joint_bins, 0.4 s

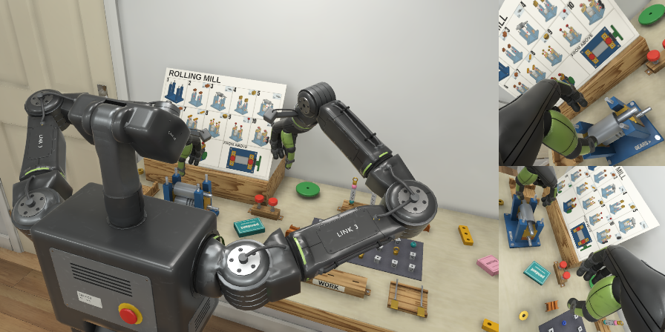R joints 109 53 -77 105 102 -78 13, 455 -161 274, 0 -1 -100, 71 70 -1, 38, tips 15 20 124, 21 73 125, 4 74 125, -13 74 122, -28 76 109. L joints 114 38 -96 119 73 -87 78, 460 116 188, 1 11 -99, -100 1 -1, 50, tips 15 -14 124, 24 -79 126, 6 -79 125, -10 -40 66, -22 -39 60. Torso joints 365. Base. Camera -482 -411 821, 81 29 -51, 35 -94 2

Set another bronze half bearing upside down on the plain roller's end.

128 128 128 128 128 128 128 177 128 103 127 124 153 127 129 103 92 130 100 95 133 100 105 128 128 128 128 128 128 128 133 128 128 128 128 128 128 128 128 128 128 128 128 128 128 128 128 128 128 128
